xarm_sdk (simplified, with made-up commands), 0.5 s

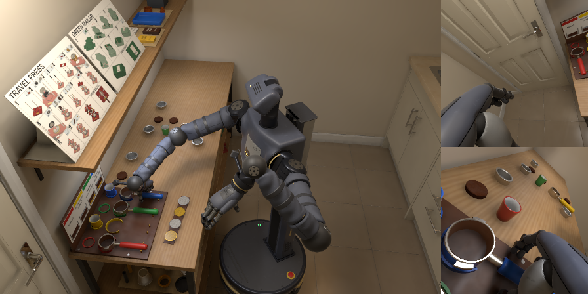R 594 -258 29, 1 0 -100, -49 -87 0, 61, tips 15 9 124, 24 85 125, 6 85 125, -10 40 62, -22 39 57. L 420 351 485, 0 0 -100, -100 0 0, 96, tips 15 12 123, 21 -106 124, 4 -106 125, -13 -107 122, -28 -104 102. Base. Camera 710 1037 1440, -29 -69 -66, -92 40 -1
right.set_servo_cartesian([594.5, -258.5, 29.3, 180.0, -0.4, -29.2])
right.set_gripper_position(538)
right.move_thumb(15.3, 8.9, 124.3)
right.move_index(23.9, 84.6, 125.4)
right.move_middle(6.4, 84.7, 125.4)
right.move_ring(-9.9, 39.8, 62.4)
right.move_little(-21.7, 39.3, 57.5)
left.set_servo_cartesian([420.3, 350.7, 485.0, 180.0, 0.0, -90.0])
left.set_gripper_position(850)
left.move_thumb(15.1, 12.0, 123.1)
left.move_index(21.1, -105.7, 124.2)
left.move_middle(4.0, -106.2, 125.3)
left.move_ring(-12.5, -106.9, 121.5)
left.move_little(-28.1, -104.4, 102.2)
base.move(0.0, 0.0, 0.0)

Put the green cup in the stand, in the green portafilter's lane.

right.set_servo_cartesian([593.4, -258.3, 37.0, 180.0, -0.4, -29.2])
right.set_gripper_position(546)
right.move_thumb(15.3, 9.3, 124.3)
right.move_index(23.9, 84.9, 125.4)
right.move_middle(6.3, 85.0, 125.5)
right.move_ring(-9.9, 39.9, 65.6)
right.move_little(-20.8, 39.3, 58.9)
left.set_servo_cartesian([420.1, 350.5, 485.2, 180.0, 0.0, -90.0])
